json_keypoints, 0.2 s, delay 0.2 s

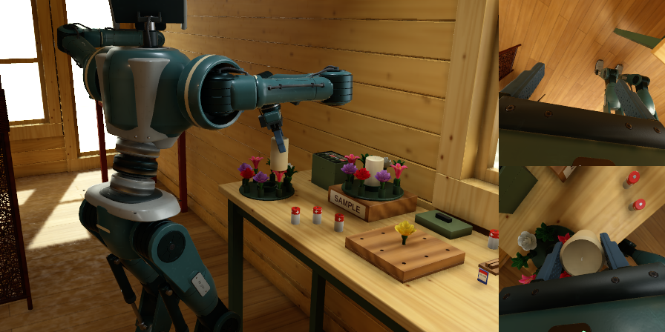R 413 -147 197, 18 -24 -95, -79 -61 0, 56. L 381 439 296, 0 0 -100, 0 -100 0, 110. Base. Camera -777 -1066 595, 71 63 -30, 67 -75 1
{"right": {"points": [390.9, -117.9, 311.1, 442.7, -124.0, 196.6, 382.8, -170.1, 196.9]}, "left": {"points": [381.4, 438.6, 416.5, 381.5, 373.7, 296.4, 381.4, 503.7, 296.5]}, "base": [0.0, 0.0, 0.000]}

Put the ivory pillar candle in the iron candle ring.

{"right": {"points": [438.3, -41.1, 314.3, 489.1, -42.4, 200.0, 439.2, -92.4, 200.2]}, "left": {"points": [381.4, 439.0, 416.2, 381.4, 374.0, 296.2, 381.3, 504.0, 296.3]}, "base": [0.0, -0.2, 0.000]}
